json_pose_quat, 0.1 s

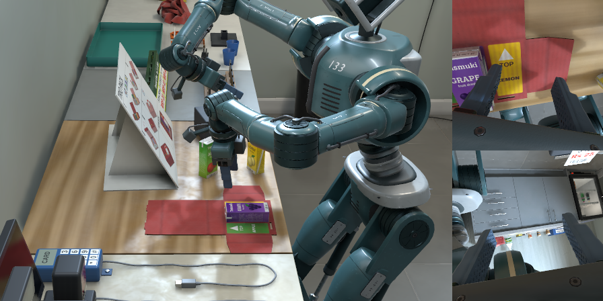R 307 -233 194, -79 -24 -56, 29 -96 0, 76. L 371 54 83, -19 -17 -97, -42 -88 23, 57. Base. Camera 777 1634 932, -22 -87 -43, -97 23 3
{"right": {"position": [0.307, -0.233, 0.194], "rotation": [0.069, 0.873, 0.130, -0.464], "gripper": 0.076}, "left": {"position": [0.371, 0.054, 0.083], "rotation": [0.103, 0.967, -0.223, -0.074], "gripper": 0.057}, "base": [0.000, 0.000, 0.000]}

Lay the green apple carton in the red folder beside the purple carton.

{"right": {"position": [0.307, -0.238, 0.197], "rotation": [0.072, 0.872, 0.131, -0.466]}, "left": {"position": [0.370, 0.014, 0.090], "rotation": [0.149, 0.943, -0.293, 0.060]}}
